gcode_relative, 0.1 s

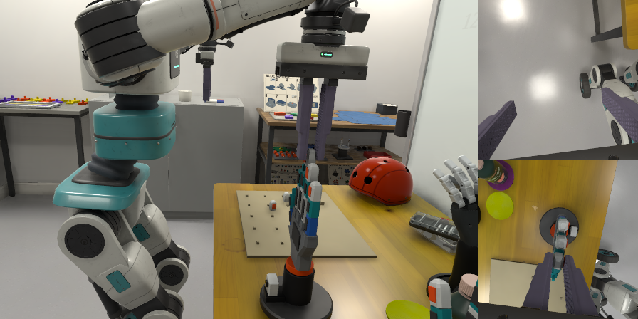R 417 -445 287, 0 0 -100, -100 -1 0, 17. L 220 381 275, 0 0 -100, 0 -100 0, 128. Base. Camera 265 -973 432, 7 95 -29, 100 -5 5

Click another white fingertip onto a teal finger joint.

T1 G91 G1 X0.1 Y0.0 Z-2.2 A0.0 B0.0 C0.0 S0.0
